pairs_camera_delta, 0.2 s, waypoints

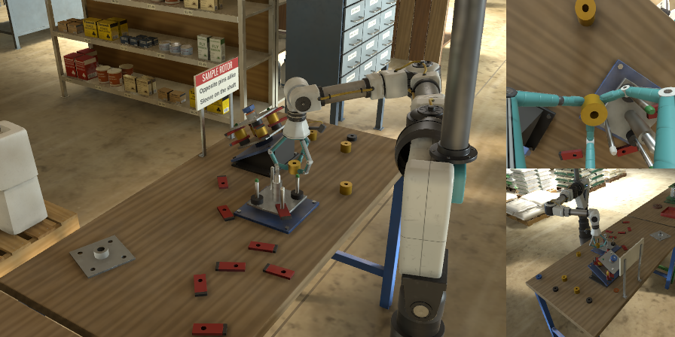R 138 22 1884, 1 88 47, -52 41 -75, 32, tips 0 -18 165, 21 12 167, -22 12 167. Base. Camera 988, -1 -88 -48

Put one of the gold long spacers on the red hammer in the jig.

position x=-11 y=-43 z=-64 rotation rx=-0.2 ry=-3.9 rz=-2.4 grip=-15 thumb thumb_x=+0 thumb_y=+13 thumb_z=-7 index index_x=-20 index_y=-10 index_z=-11 middle middle_x=+21 middle_y=-11 middle_z=-12 | base forward=+0 left=+0 turn_left=+0.0
